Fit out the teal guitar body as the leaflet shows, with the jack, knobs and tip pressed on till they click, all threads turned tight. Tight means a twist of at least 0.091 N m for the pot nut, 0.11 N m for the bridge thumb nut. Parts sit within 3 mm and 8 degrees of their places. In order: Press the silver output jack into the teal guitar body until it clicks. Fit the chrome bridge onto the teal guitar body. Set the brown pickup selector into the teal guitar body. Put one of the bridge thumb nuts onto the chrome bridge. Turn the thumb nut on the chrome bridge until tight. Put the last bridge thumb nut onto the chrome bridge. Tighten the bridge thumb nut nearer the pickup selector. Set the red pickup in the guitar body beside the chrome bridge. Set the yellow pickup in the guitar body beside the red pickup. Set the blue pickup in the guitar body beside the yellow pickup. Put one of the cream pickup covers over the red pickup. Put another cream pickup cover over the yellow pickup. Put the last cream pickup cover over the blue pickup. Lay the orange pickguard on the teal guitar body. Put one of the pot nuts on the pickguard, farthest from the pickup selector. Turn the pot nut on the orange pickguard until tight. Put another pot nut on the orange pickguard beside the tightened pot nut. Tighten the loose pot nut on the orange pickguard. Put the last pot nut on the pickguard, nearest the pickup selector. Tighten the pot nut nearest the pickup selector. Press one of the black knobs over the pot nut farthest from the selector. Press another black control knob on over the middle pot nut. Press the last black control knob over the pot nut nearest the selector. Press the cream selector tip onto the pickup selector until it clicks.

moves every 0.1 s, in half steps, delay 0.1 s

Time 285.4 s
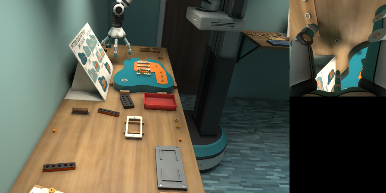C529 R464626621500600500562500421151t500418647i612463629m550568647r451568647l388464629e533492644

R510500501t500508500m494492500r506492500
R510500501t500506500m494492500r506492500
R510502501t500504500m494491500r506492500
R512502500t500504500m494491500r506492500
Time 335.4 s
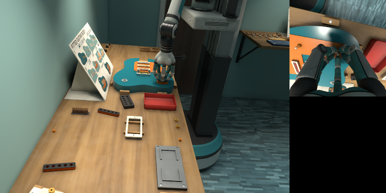C529 R533633542500600500441500419020t500482647i516495646m510514646r490514647l483494646e562491601

R502498504500394500500
R503498501500394500500
R503498501500394500500
R501498502501394502500
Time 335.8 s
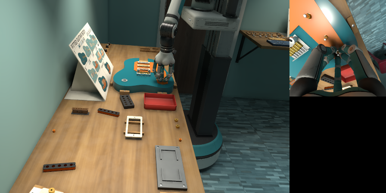C529 R533633542500600500515500401020t500482647i516495646m510514646r490514647l483494646e562491601

R502498504501394502500
R504498503500394500500
R501498502500394500500
R501498502500396500500
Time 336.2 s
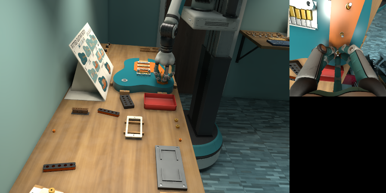C529 R533633542500600500580500440020t500482647i516495646m510514646r490514647l483494646e562491601

R501498502500396500500
R502498504500394500500
R502500504500394500500
R501500502500394500500
